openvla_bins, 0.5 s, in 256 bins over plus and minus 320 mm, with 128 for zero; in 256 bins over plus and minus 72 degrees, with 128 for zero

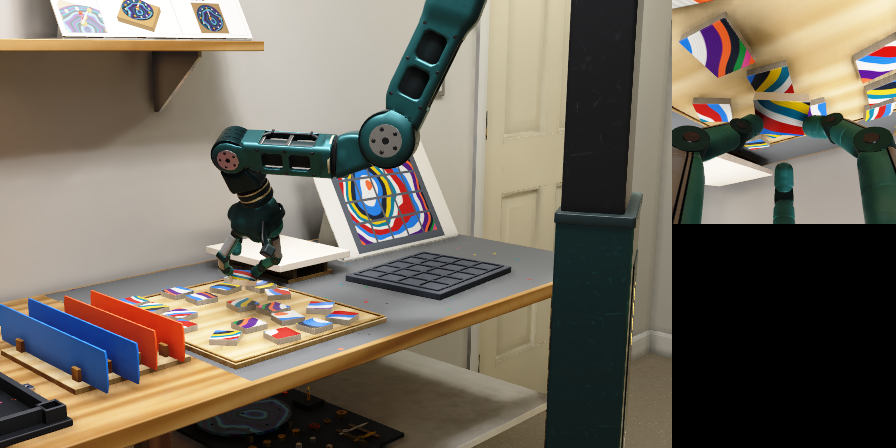R -175 72 1615, -30 73 61, -93 -38 0, 46, tips 0 -30 153, 24 14 152, -32 18 152. Base. Camera 479, 0 -98 -19

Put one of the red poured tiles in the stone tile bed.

147 117 150 132 200 168 54 128 128 128 128 128 128 128 128 128 128 128 128
